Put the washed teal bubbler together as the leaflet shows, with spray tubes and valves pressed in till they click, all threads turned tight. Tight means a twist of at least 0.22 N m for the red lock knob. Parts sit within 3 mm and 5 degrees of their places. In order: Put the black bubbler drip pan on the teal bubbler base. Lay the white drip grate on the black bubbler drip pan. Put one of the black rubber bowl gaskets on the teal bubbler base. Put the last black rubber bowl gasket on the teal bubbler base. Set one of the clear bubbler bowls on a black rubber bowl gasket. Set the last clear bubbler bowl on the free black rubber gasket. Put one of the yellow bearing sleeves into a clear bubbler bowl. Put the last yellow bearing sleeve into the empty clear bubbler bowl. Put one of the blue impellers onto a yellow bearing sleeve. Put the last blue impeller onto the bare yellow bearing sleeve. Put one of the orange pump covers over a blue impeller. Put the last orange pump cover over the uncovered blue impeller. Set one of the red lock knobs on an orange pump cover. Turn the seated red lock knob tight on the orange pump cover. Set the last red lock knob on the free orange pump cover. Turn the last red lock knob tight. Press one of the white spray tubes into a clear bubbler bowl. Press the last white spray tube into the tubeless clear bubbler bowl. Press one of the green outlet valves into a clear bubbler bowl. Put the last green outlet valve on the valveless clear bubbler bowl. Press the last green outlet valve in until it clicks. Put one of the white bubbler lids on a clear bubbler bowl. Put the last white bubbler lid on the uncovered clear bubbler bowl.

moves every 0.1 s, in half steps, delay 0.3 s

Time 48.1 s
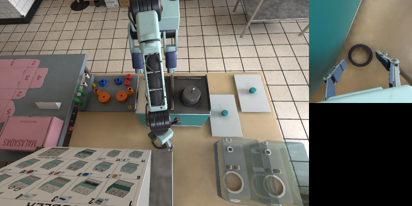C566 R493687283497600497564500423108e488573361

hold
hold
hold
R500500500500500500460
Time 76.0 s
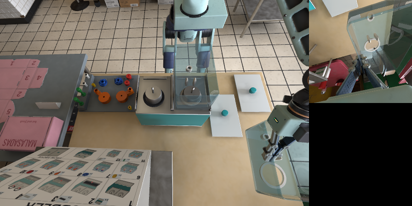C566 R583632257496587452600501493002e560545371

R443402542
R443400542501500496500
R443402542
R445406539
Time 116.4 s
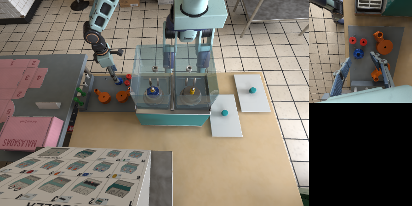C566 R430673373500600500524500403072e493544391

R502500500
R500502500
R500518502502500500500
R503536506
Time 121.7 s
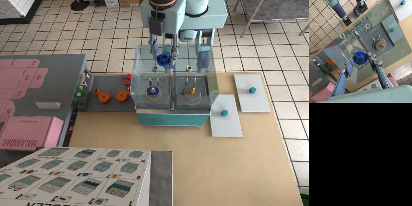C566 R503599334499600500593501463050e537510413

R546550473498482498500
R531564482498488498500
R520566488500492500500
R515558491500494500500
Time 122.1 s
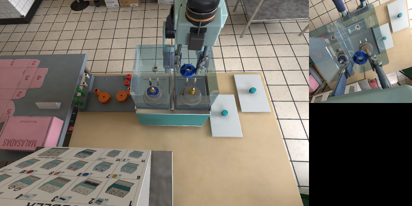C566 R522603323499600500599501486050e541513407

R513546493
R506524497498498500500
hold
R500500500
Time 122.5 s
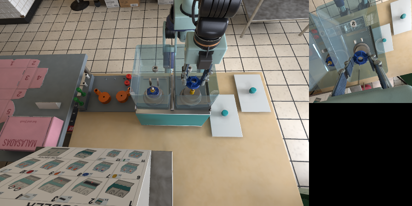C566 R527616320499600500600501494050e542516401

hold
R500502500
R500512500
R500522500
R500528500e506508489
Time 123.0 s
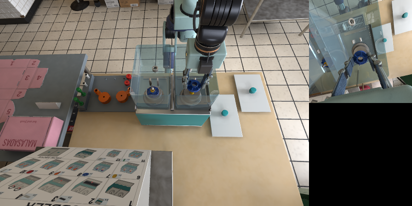C566 R528620320499600499600501495050e542516400

R500528500
R500526498
R498526498
R500528500
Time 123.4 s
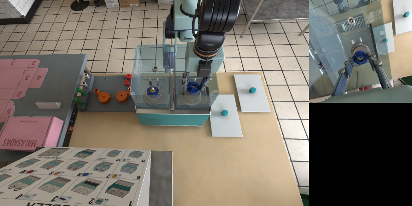C566 R528624320499600500600501495050e542517399

R500526500
R500514500
R500504500
hold
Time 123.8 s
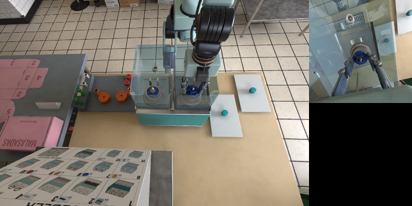C566 R528630319499600500600501495050e542519396

hold
R500502500500500500514
hold
hold
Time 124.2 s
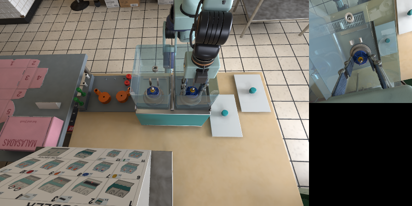C566 R528632319499600499600501495050e542519396

hold
hold
hold
hold
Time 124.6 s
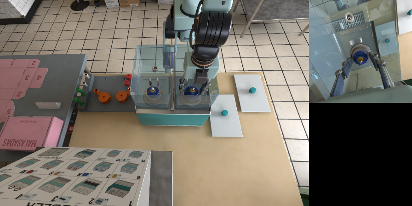C566 R528632319499600499600501495064e542519396

hold
R500474500500500500516
R500444502
R498412502
R496396503
R488398502502498500500
R478414504502496500500
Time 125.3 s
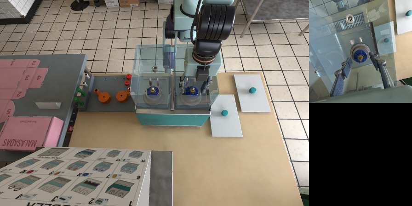C566 R528626319499600499600501495070e542518398

R461444508500492500500
R442470514500488500500
R412488519500484500500
R392496523500482500500
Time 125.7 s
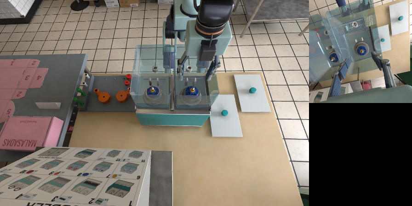C566 R525605320499600500600501496080e542514405

R385500525500480500500
R385500525500478500500
R383498525500478500500
R383498525500480500500
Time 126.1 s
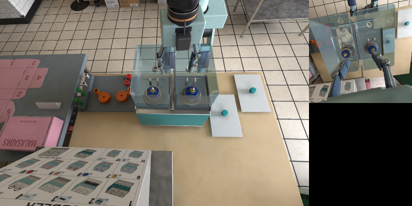C566 R511601323499600499600501506080e536514406

R381500526500480502500
R387500524500480502500
R396504522498482502500
R404516521498482500500
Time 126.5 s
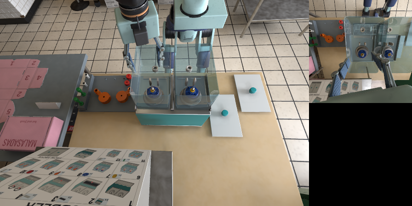C566 R482600330500600500597500523080e527516404

R418542518500486502500
R433568513500488502500
R437590512500488502500
R435600513498490502500
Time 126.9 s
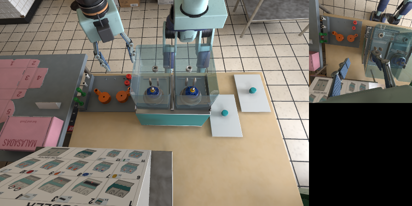C566 R458602335500600499593500537080e516521401

R437602512498490502500
R439602512498490500500
R437604512500490500500
R435600513500488502500
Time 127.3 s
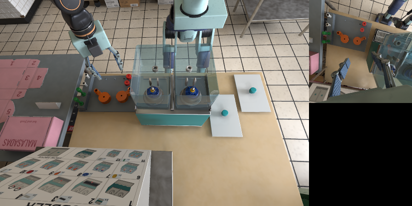C566 R446617337500600500589500545080e506529397

R437602512498488502500
R437600512498490502500
R437600512498490502500
R439596512498490500500
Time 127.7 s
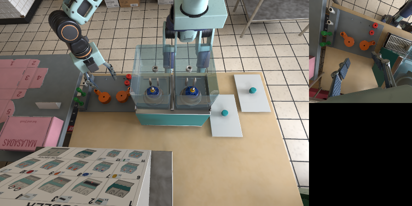C566 R430642341500600500585500553080e494541393

R451576510498492500500
R465558507498494502500
R480530502
hold
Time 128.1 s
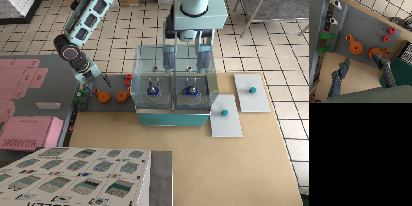C566 R417664343500600500580500559080e482558391

hold
hold
R500518502502500500508
R499536504
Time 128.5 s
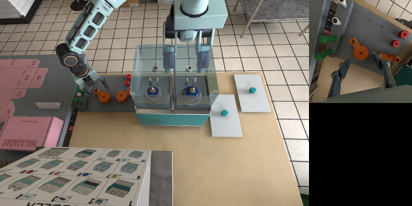C566 R412672344500600499579501562080e478566391

R499546504
R498546502e502526487
R500544502e502526487
R502536498e497522494
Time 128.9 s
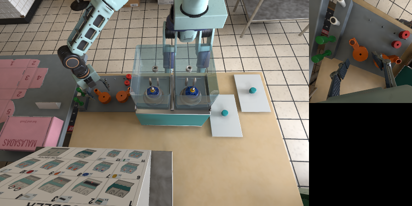C566 R412675345500600500579500562088e477568391

R500526500e495518497
R500520500e500512498
Re498506500
hold
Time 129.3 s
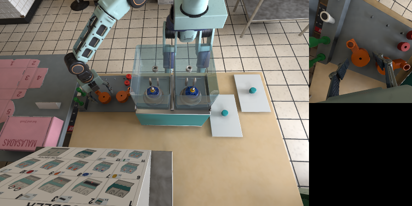C566 R412684345500600500579500562089e477574389

hold
R500500500
R500500500500500500460
R500500500500500500460
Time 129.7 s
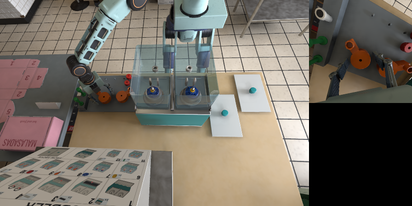C566 R412687345500600500579500562089e476575389

R500500500500500500460
R500500500500500500460
R500500500500500500460
R500500500500500500490
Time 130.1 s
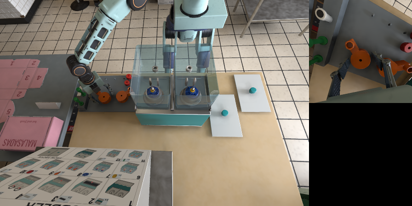C566 R412687345500600500579500562077e476575389

R500500500500500500490
R500500500500500500490
hold
hold
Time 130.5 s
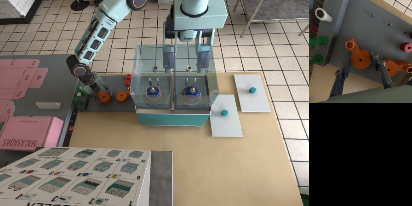C566 R412687345500600500579500562065e476575389

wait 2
R504480499
R510456498500504500500
R523428493500508500500
R538414488502514500500
R550402484502518500500
R556398483502520500500
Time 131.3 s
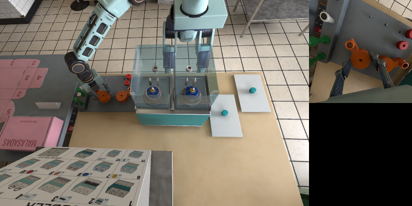C566 R413681345499600500580501560065e477571389

R556396485502520500500
R556396485500520498500
R558396483500520498500
R556398483502520498500
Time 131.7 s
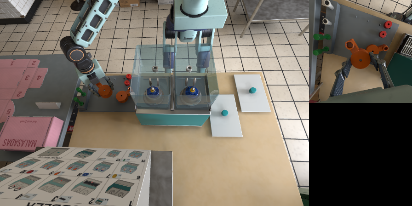C566 R424659341499600500587501549065e487553389

R558396483502520498500
R558398483502520500500
R556398483500520500500
R558396483500520498500
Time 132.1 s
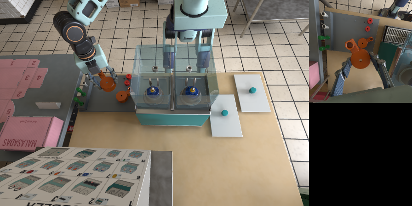C566 R437636338499600500594501534065e499538391

R558398483500520498500
R558404483502522498500
R563422479502524500500
R571444478500526500500
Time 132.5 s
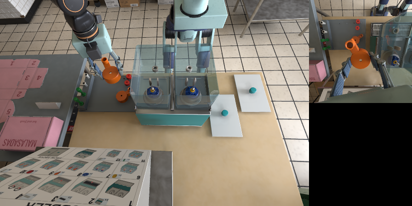C566 R449614334499600499598501519065e510528395

R588470472500530498500
R600486468500536498500
R592506470500532500500
R575524477500526500500
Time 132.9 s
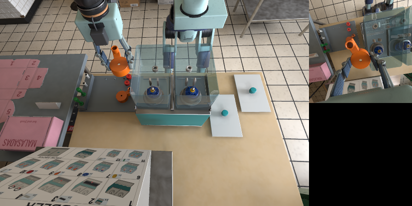C566 R464598329499600499600501500065e519522398

R556552483500522498500
R538576486500516498500
R525584491500510498500
R515576495e508512478
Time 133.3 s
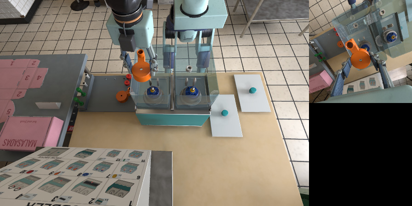C566 R483601324499600499597501478065e528519399

R507560496500502500500
R504548497
R502528500500502500500
hold
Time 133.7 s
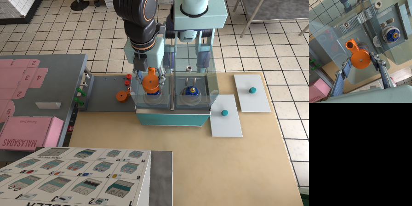C566 R488618322500600499596500472065e531521395

hold
hold
R500512500
R500524502
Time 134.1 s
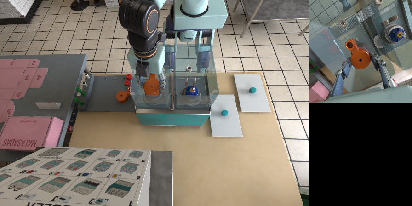C566 R488623322499600499596500470065e531522393

R500526502
R500520500
R498516500
R498516500
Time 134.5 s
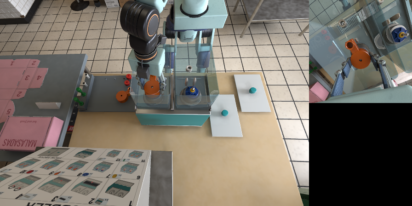C566 R488627322500600499596500470065e531523392

R500510500
R500504500
hold
hold
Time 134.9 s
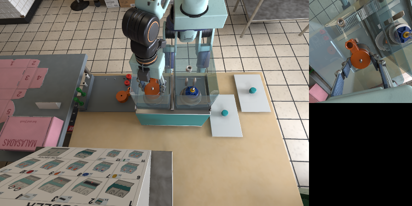C566 R488630322500600499595500470065e530524391

R500502500500500500513
hold
hold
hold
hold
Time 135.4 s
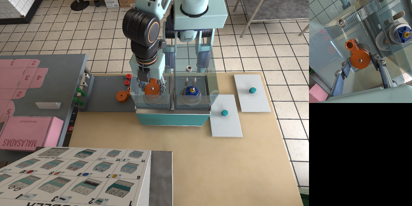C566 R488630322499600499595500470069e530524391

hold
R500476500
R500448500
R498420502
R496404503
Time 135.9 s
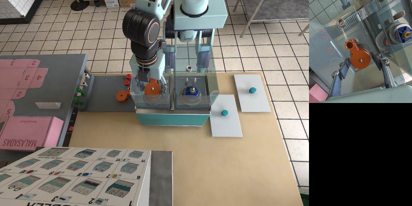C566 R488630322499600499596500470078e530524391

R489402506500502500500
R478416512500506500500
R459440520502510500500
R442466528502514498500
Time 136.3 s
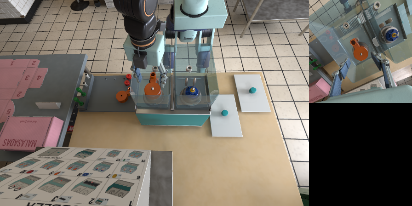C566 R487612322499600499595500470078e531520396

R419486536500520498500
R405496545500524500500
R407502545500524500500
R416508539500522500500
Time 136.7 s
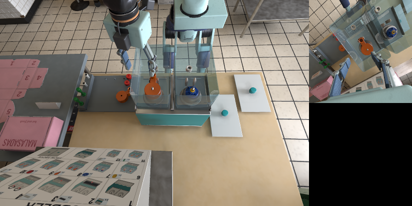C566 R477600327500600499592500462078e529519399

R436526529500516500500
R453548521500512502500
R466574515500508502500
R472594514500508502500
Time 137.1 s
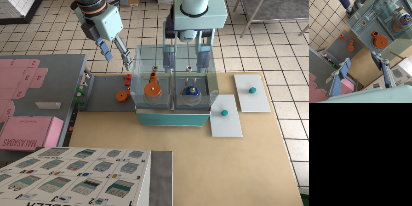C566 R458601336500600499585500447078e521521399

R472606512500508500500
R474610511500506500500
R474610511500506502500
R474608511500508502500
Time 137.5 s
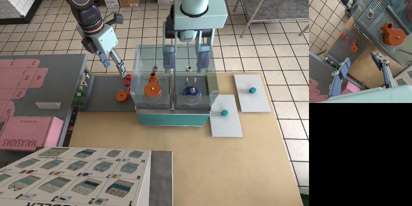C566 R451619340500600499581500441078e516524396

R474612513500508500500
R472610512500506500500
R472608512498506500500
R474602511498506502500e468554474
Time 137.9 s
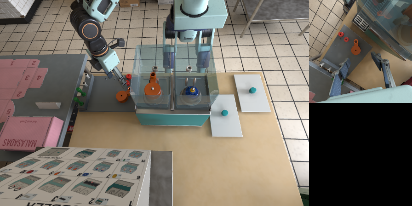C566 R445643342500600500578500437078e509532390

R480580510498506502500
R487556507
R493528504500502500500
R498510500
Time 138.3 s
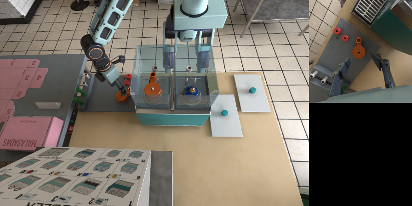C566 R439666345500600500575500433078e501544384

hold
hold
R500516502500500500510
R500534502
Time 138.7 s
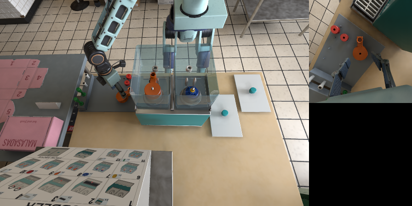C566 R438672345500600500574500432078e498549382

R500546502
R500546502
R502542502
R500536500
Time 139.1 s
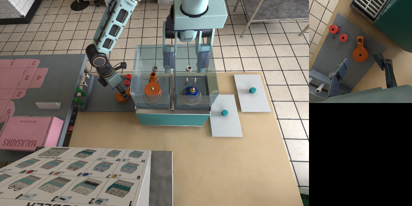C566 R438676346500600500574500432088e497551382

R500528500
R500518500
R500510500500500502500
hold
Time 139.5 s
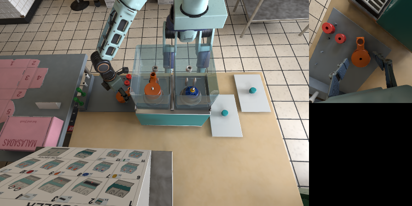C566 R438685346500600500574500432088e495556380

hold
R500498500
hold
hold
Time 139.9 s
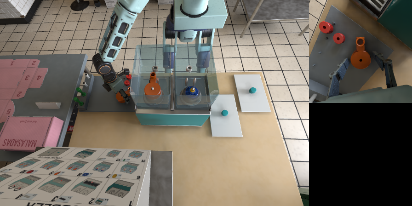C566 R438687346499600500574501432088e495558379

R500500500500500500460
R500500500500500500460
R500500500500500500460
R500500500500500500460
R500500500500500500460
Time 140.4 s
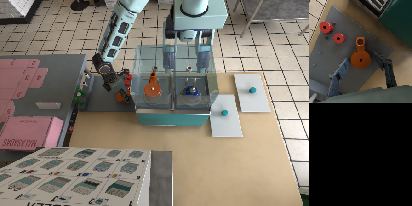C566 R438687346499600500574501432088e495558379

R500500500500500500490
R500500500500500500490
R500500500500500500490
hold
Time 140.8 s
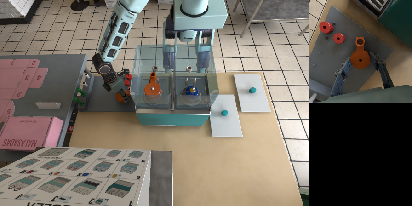C566 R438687346499600500574501432065e495558379

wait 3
R502480500
R506456499500498500500
R510428498500496500500
R514410497500496500500
R517396495500496498500
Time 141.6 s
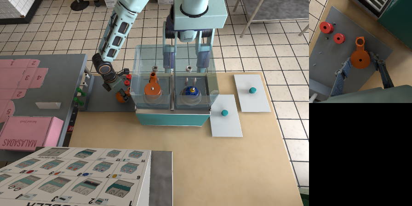C566 R438686346499600500574501432065e495557379

R519388494502494498500
R518386497502494500500
R518388497500494500500
R519386494
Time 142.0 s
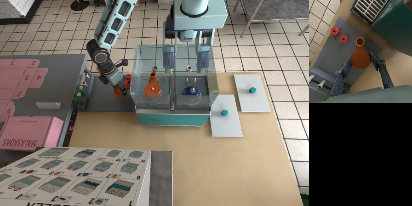C566 R441667345499600499576500435065e501544384

R517386495502496498500
R517386495502494500500
R518390497502494500500
R520388496500494500500
